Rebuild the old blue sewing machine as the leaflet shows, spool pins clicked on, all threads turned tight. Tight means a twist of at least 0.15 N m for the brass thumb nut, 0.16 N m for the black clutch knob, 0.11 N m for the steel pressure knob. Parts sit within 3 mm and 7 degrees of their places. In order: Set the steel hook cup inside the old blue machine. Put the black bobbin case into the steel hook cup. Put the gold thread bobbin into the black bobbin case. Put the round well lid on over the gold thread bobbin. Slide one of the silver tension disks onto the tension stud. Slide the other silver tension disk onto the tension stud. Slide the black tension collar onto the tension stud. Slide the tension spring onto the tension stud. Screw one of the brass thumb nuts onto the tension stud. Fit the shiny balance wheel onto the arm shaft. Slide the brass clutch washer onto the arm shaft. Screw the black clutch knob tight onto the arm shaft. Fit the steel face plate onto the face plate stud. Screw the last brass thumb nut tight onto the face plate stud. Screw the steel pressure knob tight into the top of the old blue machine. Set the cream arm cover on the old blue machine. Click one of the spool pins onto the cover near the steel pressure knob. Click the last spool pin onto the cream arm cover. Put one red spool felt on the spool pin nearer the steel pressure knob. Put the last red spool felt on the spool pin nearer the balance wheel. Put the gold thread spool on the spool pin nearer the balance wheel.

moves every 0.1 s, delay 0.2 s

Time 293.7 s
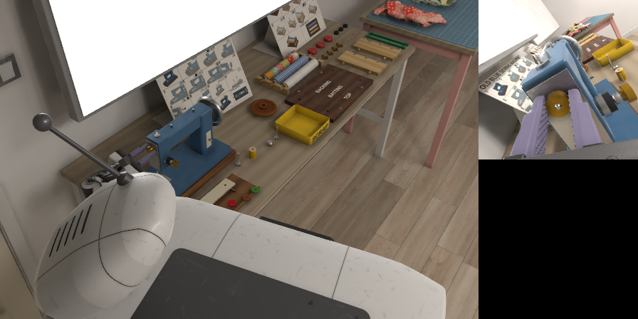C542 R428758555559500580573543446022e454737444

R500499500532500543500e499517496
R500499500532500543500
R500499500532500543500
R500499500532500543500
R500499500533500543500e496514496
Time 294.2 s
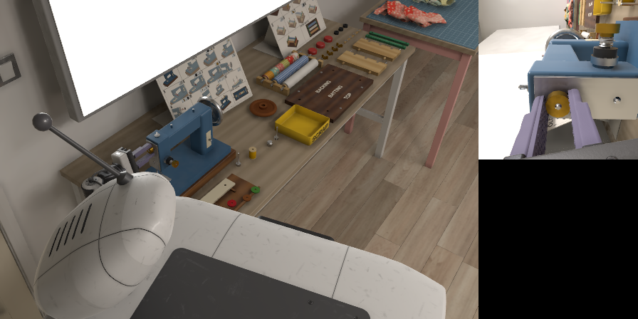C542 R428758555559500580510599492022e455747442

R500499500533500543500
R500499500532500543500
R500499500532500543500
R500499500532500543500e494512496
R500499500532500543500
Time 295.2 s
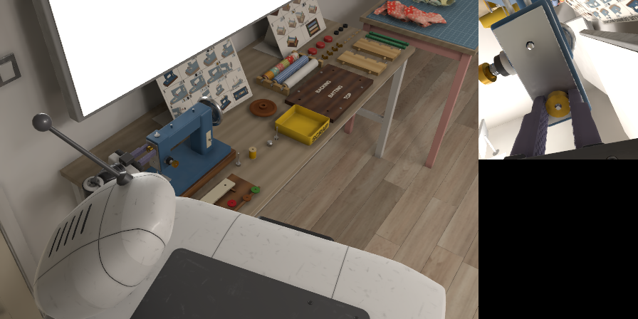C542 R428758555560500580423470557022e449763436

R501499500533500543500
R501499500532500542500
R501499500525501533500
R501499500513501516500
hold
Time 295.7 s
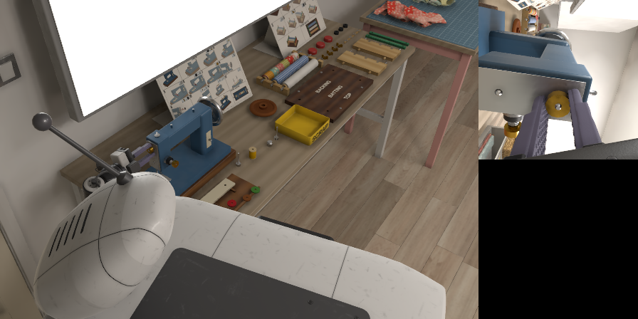C542 R428758555559501581479404516022e444768433

R501499500500500500500
hold
hold
hold
R501499500500500500510
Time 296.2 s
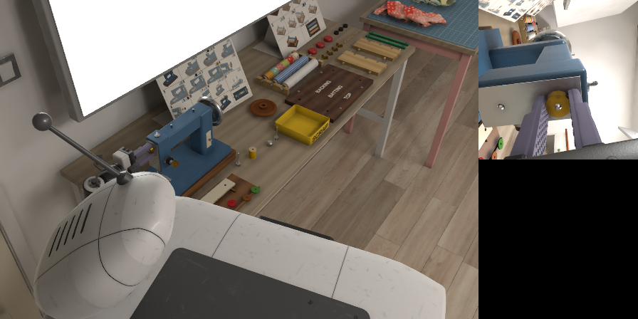C542 R428758555560500580493400506022e443769433

hold
hold
hold
R499501500497500496500e503498502
R499501500486500482500
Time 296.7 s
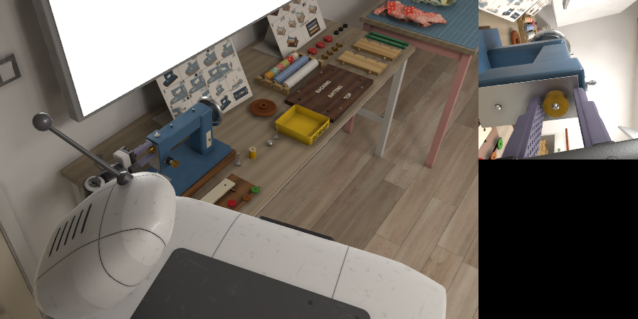C542 R429757555560500580494400505032e443769433

R500500500474500466500
R500500500469500458500e508491505
R499501500467500457500
R500500500467500457500
R500500500467500457500e509489505
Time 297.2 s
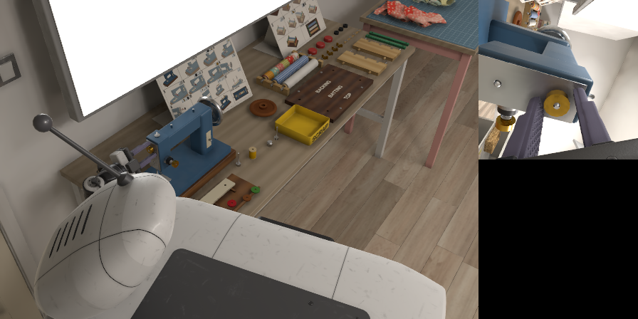C542 R428757555560500580454418534032e446766435

R500500500467500457500
R501500500467500457500
R500500500467500457500e507486505
R499500500467500457500
R500500500467500457500
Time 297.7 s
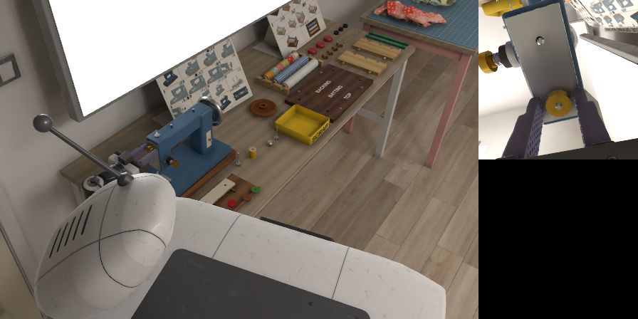C542 R428757555560500580420505560032e450761437

R500501500467500457500e507485505
R500500500467500456500
R500499501470500459500
R500500500481500475500
R500500500493500491500
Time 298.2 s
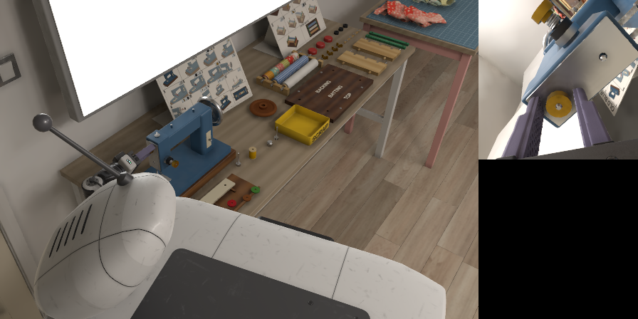C542 R428758555560500580461588529032e453752440

hold
hold
hold
R500500500500500501494
hold
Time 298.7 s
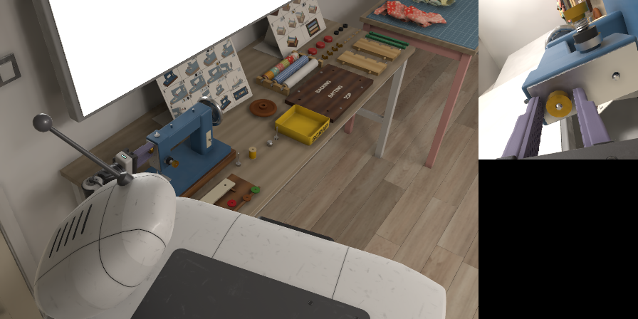C542 R428757555560500580482598513032e454750441

R500500500500500500500
hold
hold
R500500500500500500494
hold
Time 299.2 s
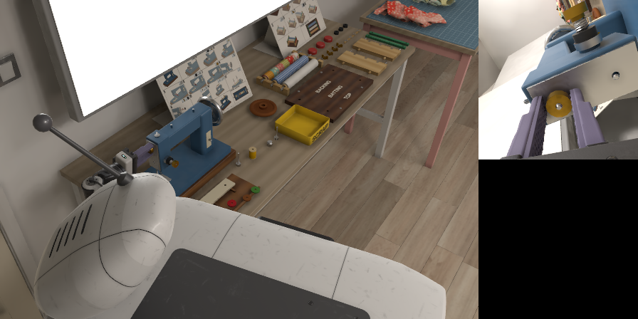C542 R428758555560500580482598513026e454750441

hold
R501499500503500504500
R501499500513500517494e499504499
R501499500523500531500
R500499500528500537500
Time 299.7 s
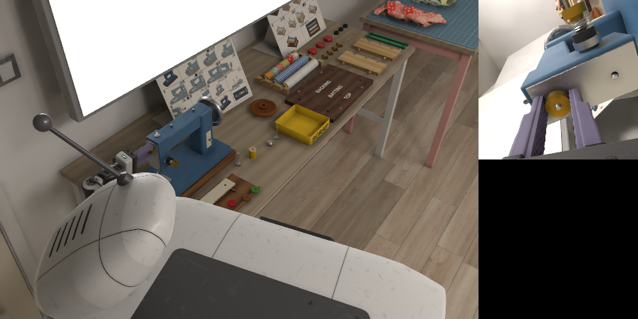C542 R428758555560501580480597514024e454751441

R500499500529500538500e496512496
R500499500529500538500
R500499500529500538500
R500499500529500538500
R501499500529500538500e494510496
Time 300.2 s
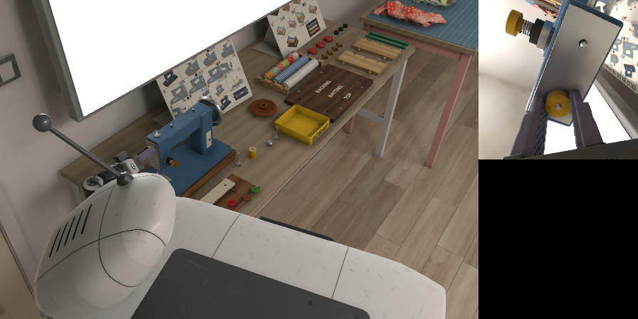C542 R428758555559501580430549552024e452757439

R501501500529500539500
R500501500526500535500
R500501500515500521500
hold
R500500500501500501494
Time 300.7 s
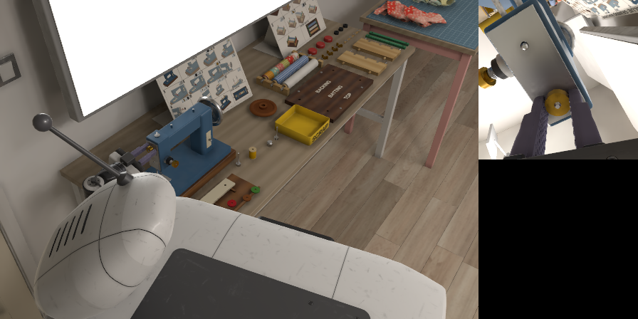C542 R428757555560500580425465556023e448763436

hold
hold
hold
hold
R500500500512500515500e499502499
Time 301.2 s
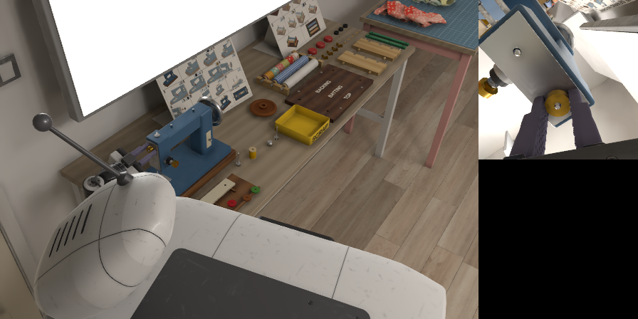C542 R428757555560501580427458554023e448764436

R500500500523500530500
R500501500527500536500
R499500500525500533504
R499500500516500521500
R499499500506500508504
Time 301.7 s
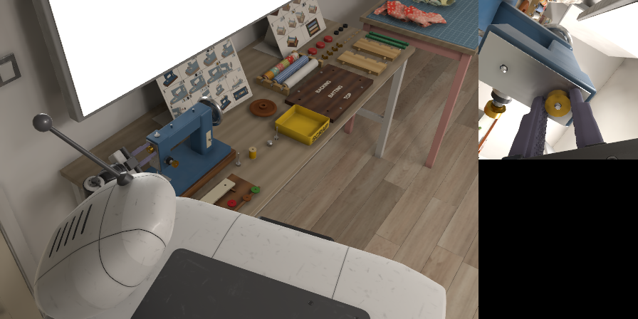C542 R428757555560501580448424539024e446766435

hold
R500499500500500500504
hold
hold
hold
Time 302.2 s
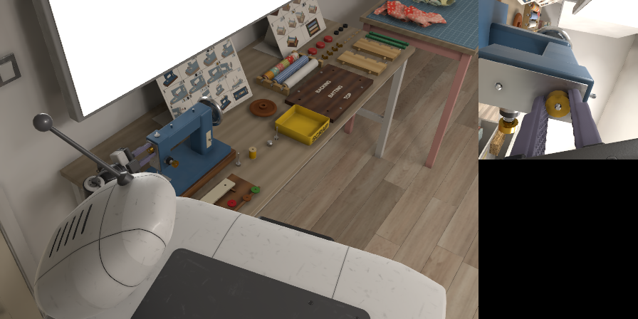C542 R428758555560501580464411528023e445767434

hold
hold
R499499500500500500510
hold
hold
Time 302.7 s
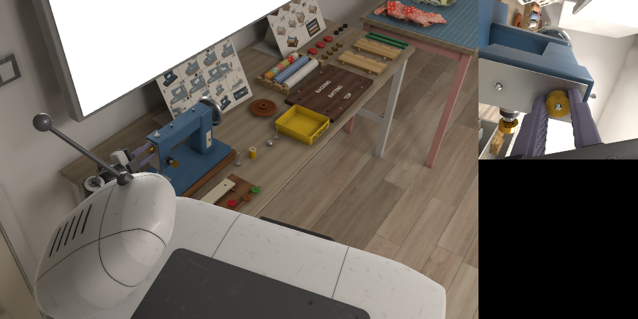C542 R428758555560501580464411528022e445767434

hold
hold
hold
hold
R501501500
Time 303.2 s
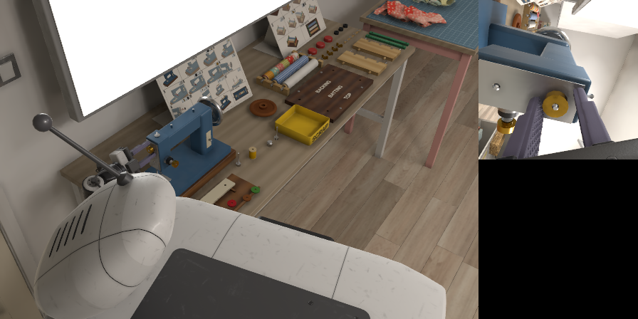C542 R428757555560501580464411528032e445767434

hold
hold
hold
R496499495e504500499
R491496489499498500506
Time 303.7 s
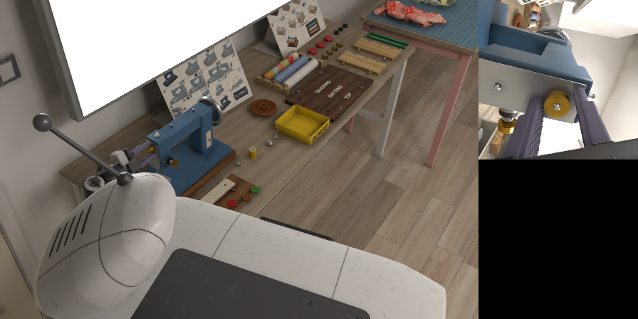C542 R428757555560501580464411528032e445767434

R488488486496493500500
R487482485493488501500
R487477484492485501500
R487477484491485500500
R488476484490485500500e519500497
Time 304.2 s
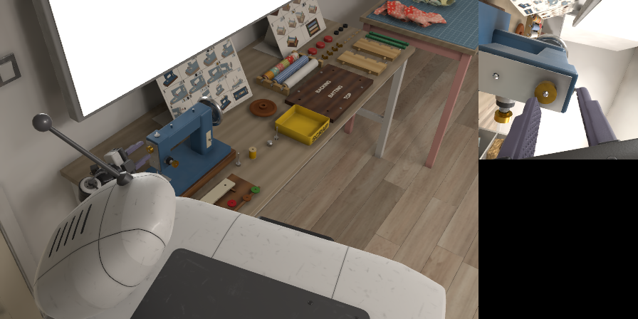C542 R424753550551506586461412529038e450770432

R489476484489485500500e518495500
R489476483489486499500e515492502
R488476482489486498500
R486478480488487498500
R484481477487487498500
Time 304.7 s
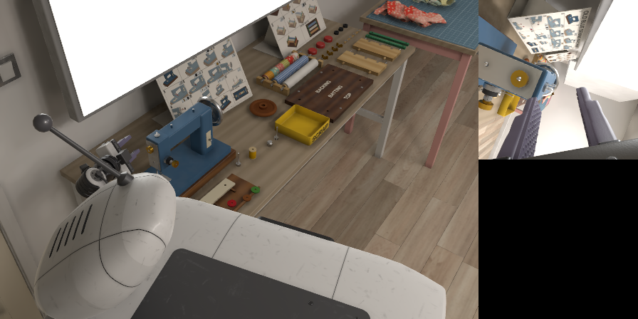C542 R417740540526522594452418533038e459770430

R481484475487487497500e504485508
R480489473487488497500e502485508
R479495473487488497500e499487507
R479499475488489497500e496490506
R487500485493493498500
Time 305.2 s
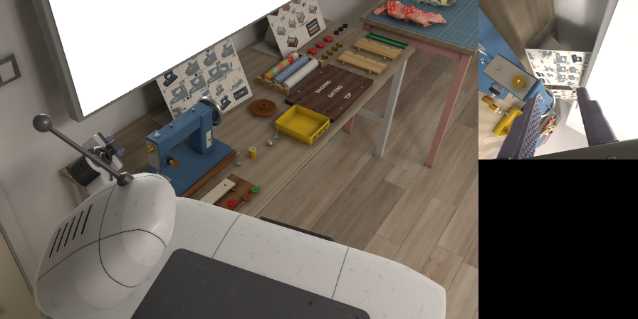C542 R408730527505543590440429537038e462763434

hold
hold
hold
hold
B500499500
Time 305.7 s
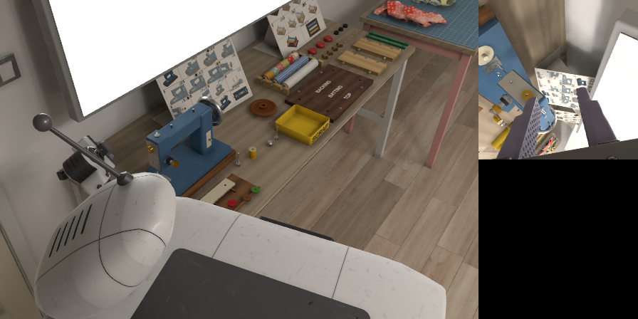C542 R402730520497552585433435537038e461761435

B499497499
B498495499
B497492498
B496489498
B496486497
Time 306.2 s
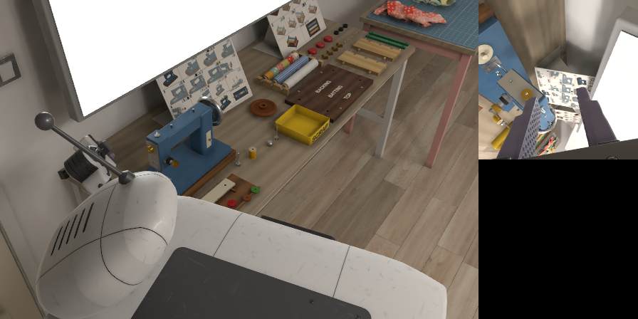C542 R403730522497552585434435537038e462761436

B495484496
B494481496
B493479495
B492477495
B491474494
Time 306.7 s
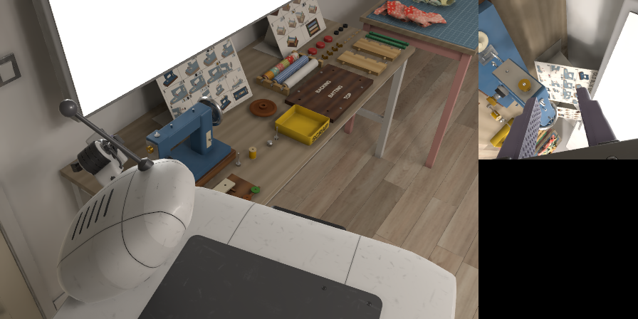C542 R412730530498552585434435538038e470761445

B490472494
B490470493
B490468493
B489466492
B488464492
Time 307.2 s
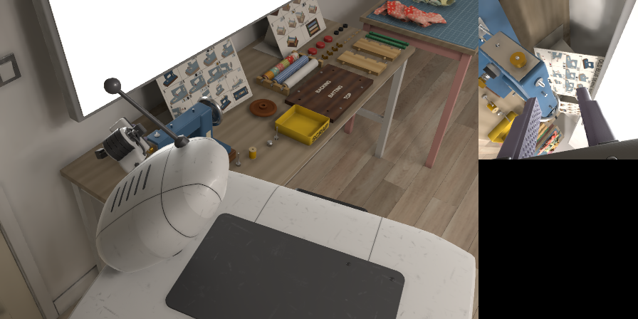C542 R425730542500552585435435540038e481761454

B487462492
B486461491
B486460491
B486459491
B486457491
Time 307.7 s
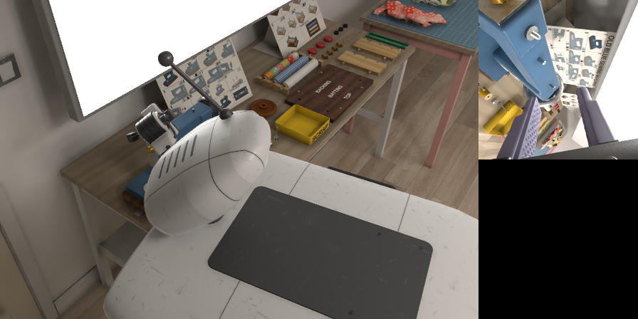C542 R445730560503552585436435542038e498761471

B485456490
B485456490
B485455489
B485454489
B484454490
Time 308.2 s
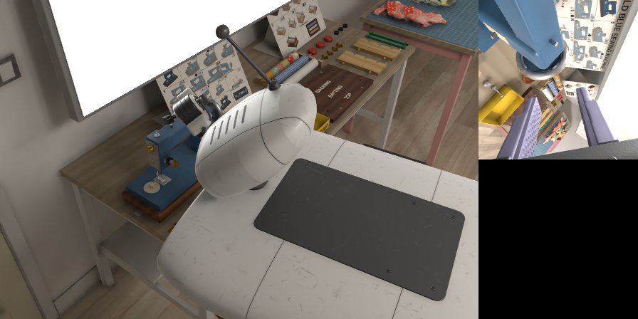C542 R470730580506552585438435544038e519761489

B484454490
B484454490
B484454490
B485455490
B485455489
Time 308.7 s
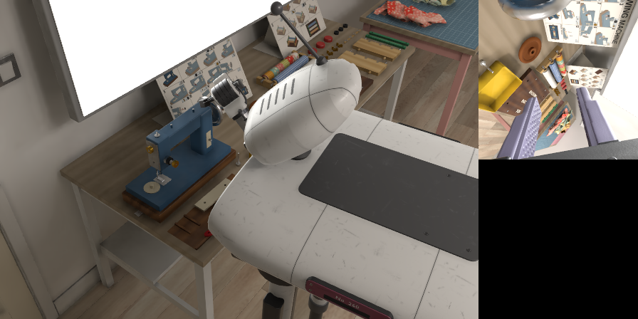C542 R497730600509552585439435546038e543761507

B485455490
B485456490
B485457490
B486459491
B486460491
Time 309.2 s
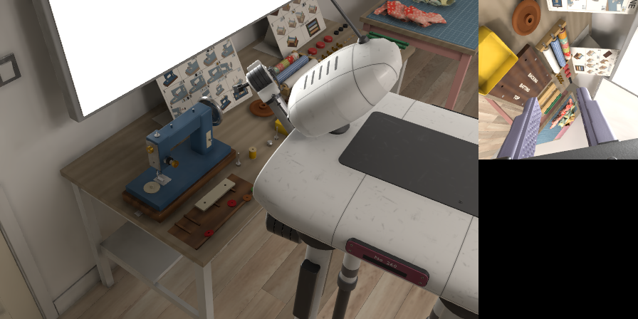C542 R524730620512552584441435549038e566761525

B487461491
B487462491
B488464492
B489466493
B489468493
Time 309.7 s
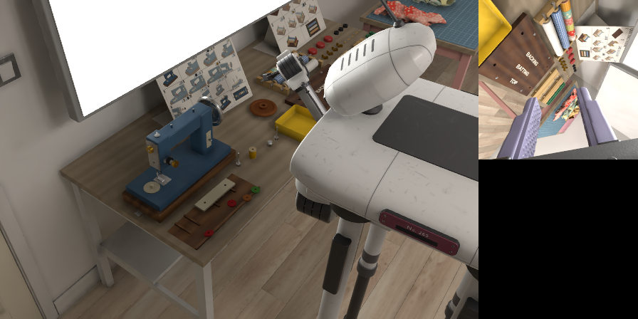C542 R549730635515552584443435551038e588761539

B490470493
B490472493
B491474494
B492476495
B493478496
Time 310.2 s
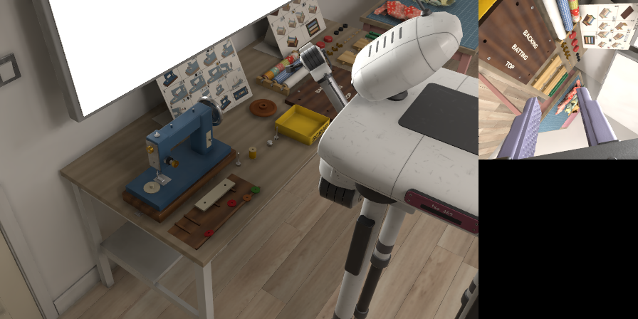C542 R569730648517552583444435552038e605761550

B494481496
B495484496
B496486497
B496489498
B497492498
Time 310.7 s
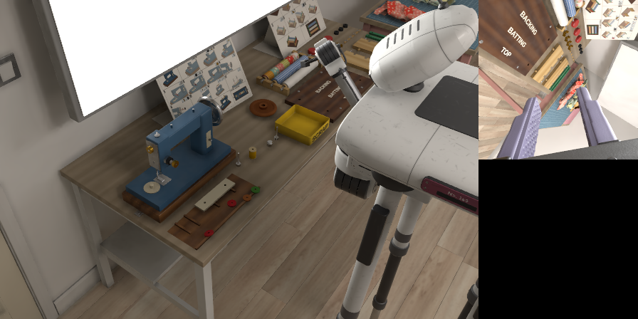C542 R582730655519552583445435553038e617761557

B498494498
hold
hold
hold
hold
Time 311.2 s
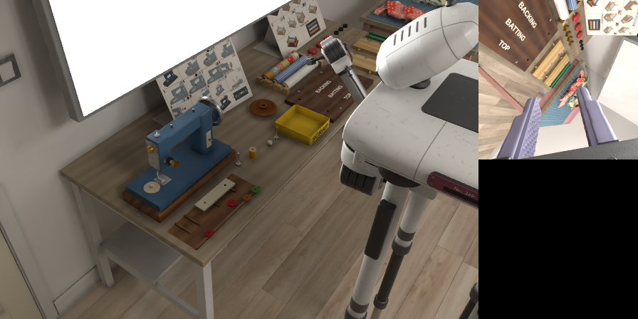C542 R587730658519552583446435554038e621761560

hold
hold
hold
R488503492495495500500
R477508485489490500500
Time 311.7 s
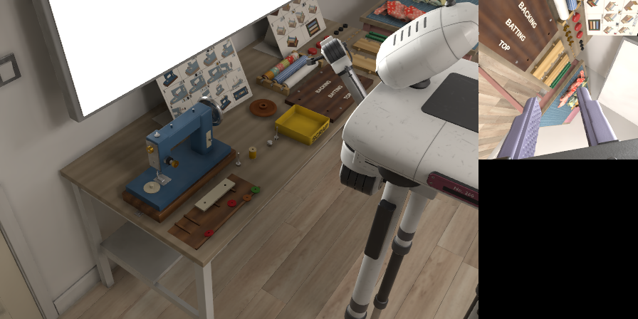C542 R587730658519552583446435553038e621761560

R472511482487488499500
R472512482486487499500e496495505
R472514484486487499500e495494506
R472515485486487499500e492496506
R470516486486487499500e489496507
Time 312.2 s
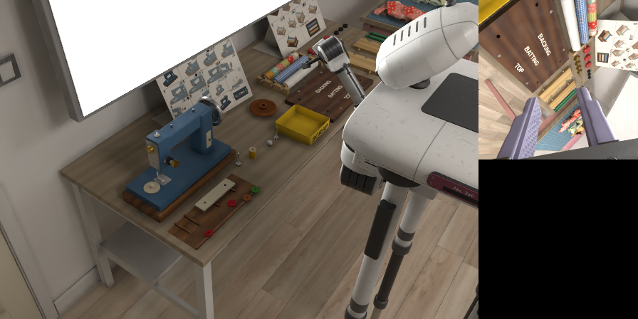C542 R576735651507566575436445554038e619760562

R469515486487487499500e493490508
R468515486487488498500e499482509
R467516486486489497500e501476510
R465521486486493496500e499472511
R464526486487497495500e496470512
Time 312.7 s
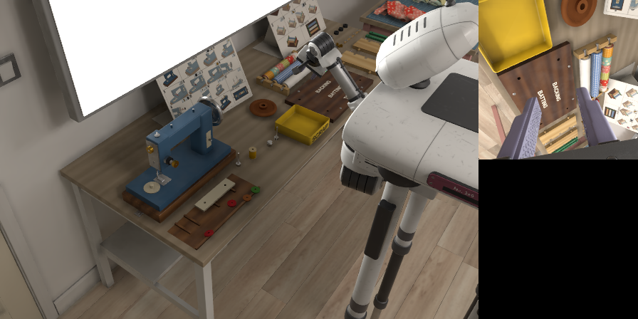C542 R559743643493582556422461549038e615755566

R466533485488502492500e490470513
R471539485488505490500e486470513
R476545486486504490500e483472512
R481548487485501491500e482477510
R483549489485496495500e483483508
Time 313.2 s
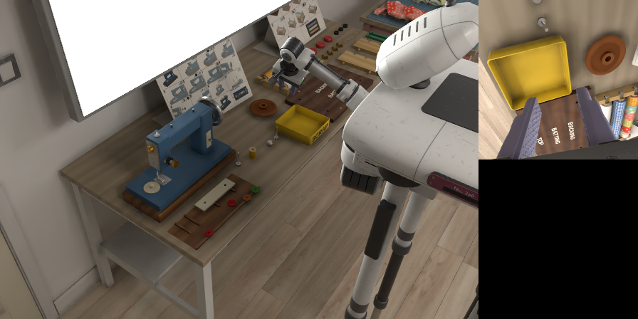C542 R541759635504594534417483554038e611739573

R484548491485492499500e485501504
R486547492486489504500e489519500
R487547493489488507500e494527497
R490543495492490508500e499525495
R493536497495493507500
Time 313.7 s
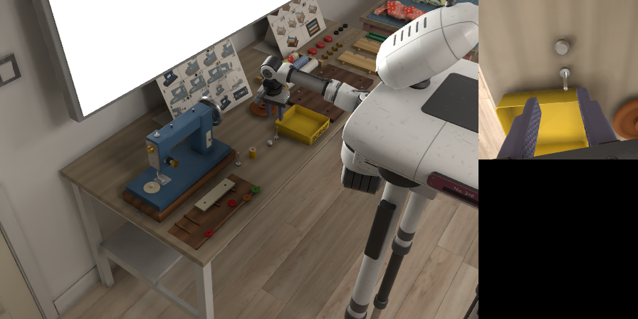C542 R532785629509599508412504547038e603736576

R497521499498496504500
hold
hold
hold
R500500500
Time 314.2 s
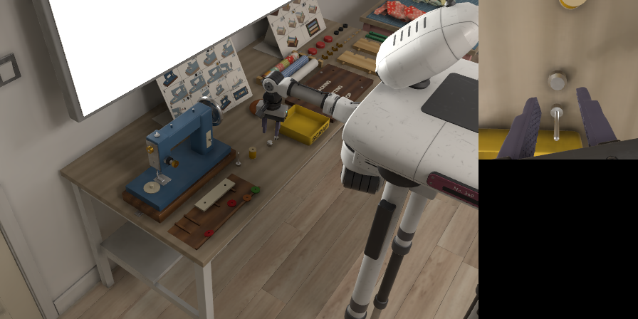C542 R529800628499600501407499537038e603745574

R500507500
R500519499
R499526499
R499526500
R500521500
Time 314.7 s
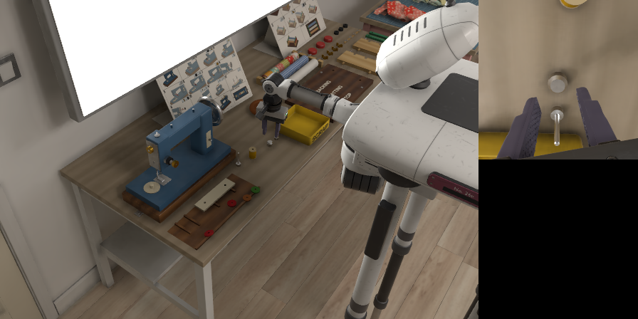C542 R529803628499600501407499537038e602747573

R500516500e498504499
R500510500
hold
hold
R500500500499500500495
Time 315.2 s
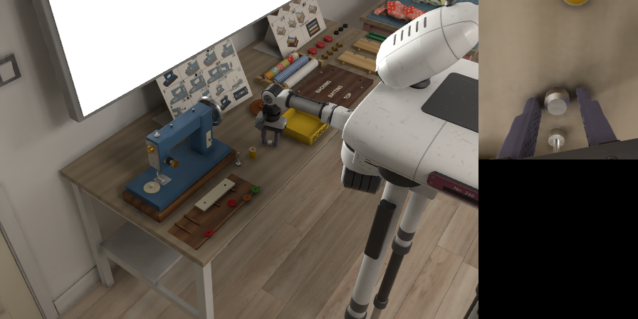C542 R529814628499600501407499537038e601751572

hold
R500500500500500500500
hold
R500500500500500500495
hold
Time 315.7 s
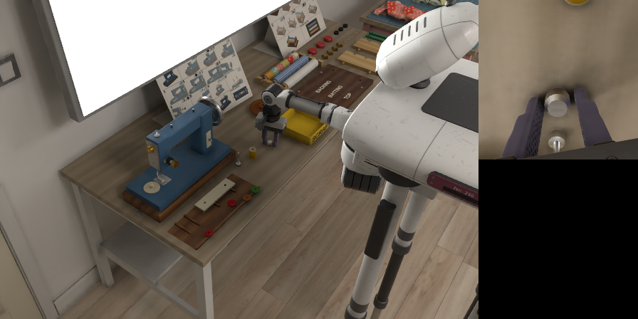C542 R529814628499600500407499537033e601751572

R500500500500500500495
hold
R500500500500500500495
hold
hold
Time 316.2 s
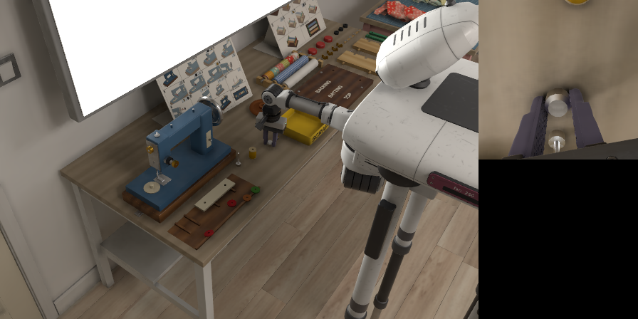C542 R529814628499600500407499537025e601751572

hold
hold
R500492500
R499483499500499500500
R496473497500495500500
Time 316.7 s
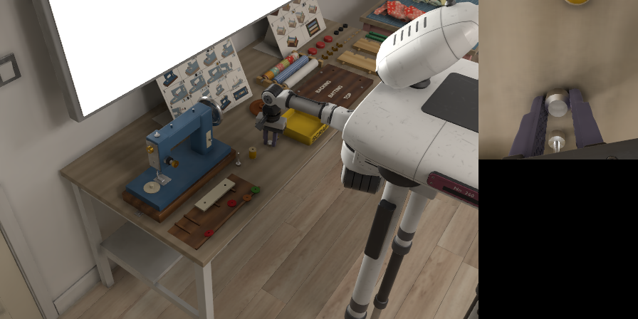C542 R529814628499600500407499537024e601751572

R492466494499489499500
R488463490499485498500e495480507
R485464488499482499500e495478507
R485466488499481499500
R484468488498481499500
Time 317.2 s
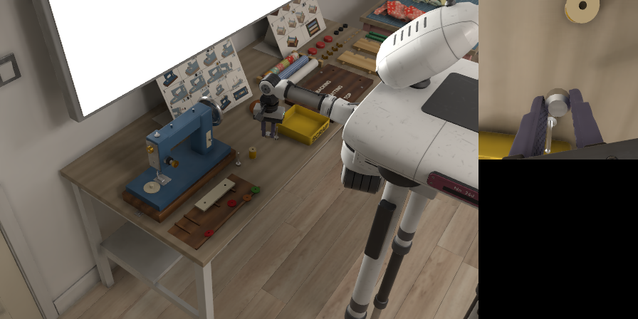C542 R526799625501600500403501523024e600744574

R484470488498482499500
R484471488499481500500
R484472488499481500500e490483504
R485473489499481500500e489483504
R484474489499482500500e489485503
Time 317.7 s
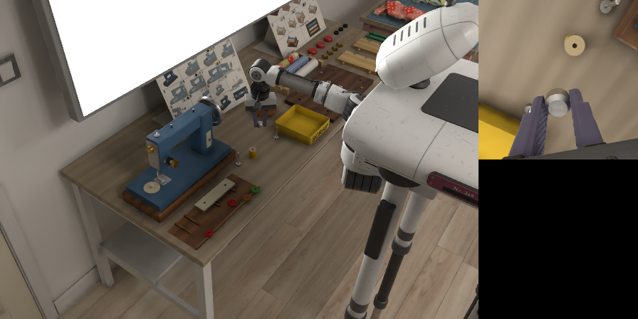C542 R517782618502600498401502488024e596735577

R484475489499482501500e491479503
R484475488500481501500e491473503
R484475488500481501500e490477502
R483476488499481501500
R483478488499481500500e488480500
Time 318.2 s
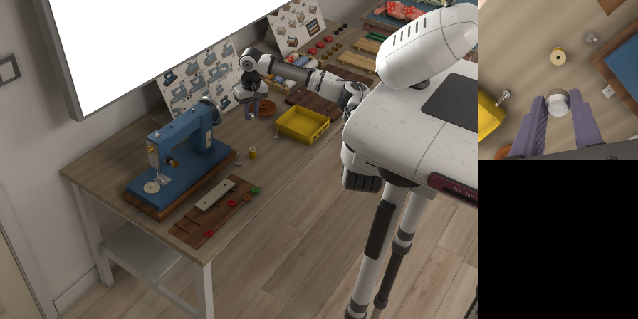C542 R509768612502600498411501454024e590724579

R483478488500482500500e487475500
R483476488500482501500e488478499
R482476488500481501500e485484499
R482477488500481500500e483481498
R481476488500481500500e485474496
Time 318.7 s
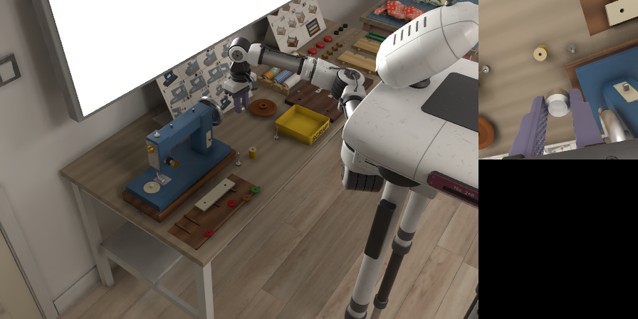C542 R500755605502600499432500426024e584713579

R481476486499482500500e483479496
R479477485499482500500e480487496
R476478484500481501500e478490496
R474479483500481501500e476490495
R473481482500481500500
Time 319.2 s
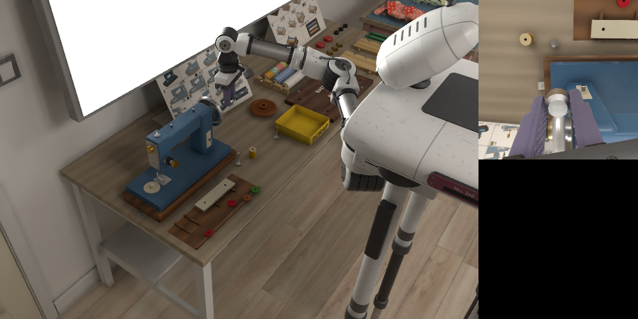C542 R489743598502600499462499408024e574703578

R472484481500481500500
R470487480500482500500
R469490479500482500500
R469492479500481500500e470495490
R469495479500481500500e471496489
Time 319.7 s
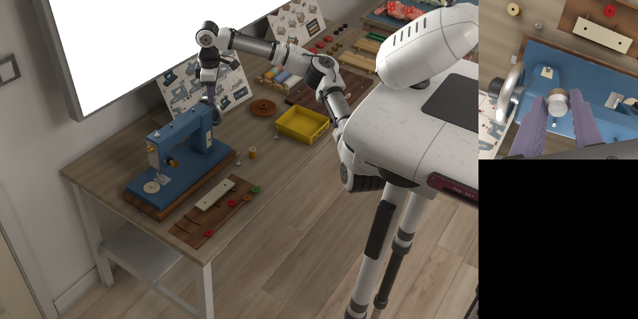C542 R475733588502600499497499400024e560699574

R469498479499481501500e471497488
R470500480499482501500
R471501481500482501500
R471502481500481501500
R472503481500481501500
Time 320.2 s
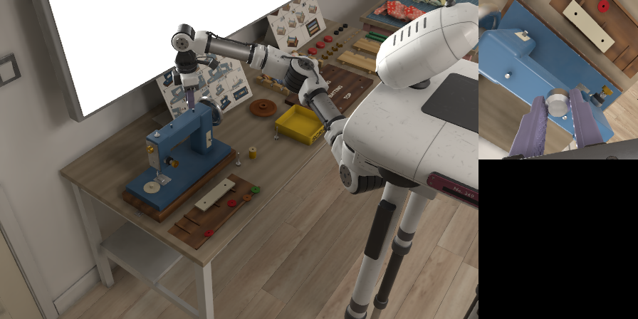C542 R458731577502600499532498405024e543698568

R472503482500481501500
R472504482500482501500e475499483
R473506482500482501500
R474508482501482501500
R477514484501484501500
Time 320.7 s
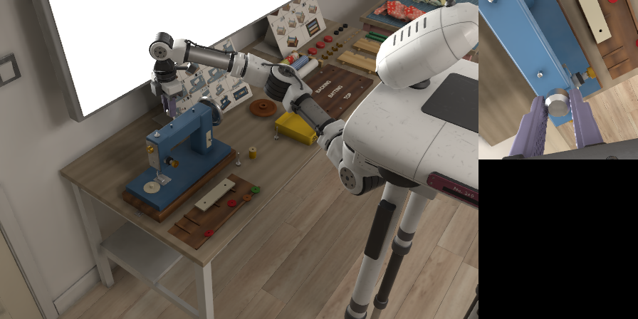C542 R443733566501600499562499422024e529699560

R481518488500488501500
R489513494500493501500
R497504498
hold
hold
